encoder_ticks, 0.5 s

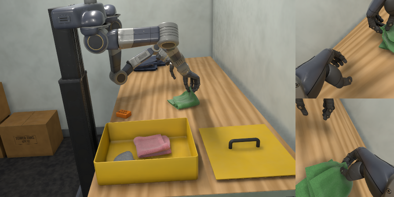R joints -2 87 -124 73 61 -31 60, 511 110 68, -2 -1 -100, 76 65 -2, 3, tips 17 41 122, 21 59 125, 4 59 124, -13 54 122, -28 56 109. L joints 39 6 -9 105 30 -74 -38, 470 314 90, 17 -3 -98, -97 17 -17, 46, tips 15 -17 124, 21 -77 125, 4 -77 126, -13 -78 121, -28 -80 110. Torso joints 629. Base. Camera 325 -1381 639, -4 93 -38, 100 1 -8
2028,3041,636,2874,2742,1699,2734,3,17,41,122,21,59,125,4,59,124,-13,54,122,-28,56,109,2491,2117,1946,3242,2394,1210,1610,46,15,-17,124,21,-77,125,4,-77,126,-13,-78,121,-28,-80,110,629,0,0,2048

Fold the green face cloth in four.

2094,3066,643,2901,2845,1772,2534,0,17,54,117,20,48,121,4,54,123,-13,54,122,-28,56,109,2490,2119,1945,3245,2393,1207,1613,46,15,-16,124,21,-77,125,4,-77,125,-13,-78,121,-28,-80,110,627,0,0,2048
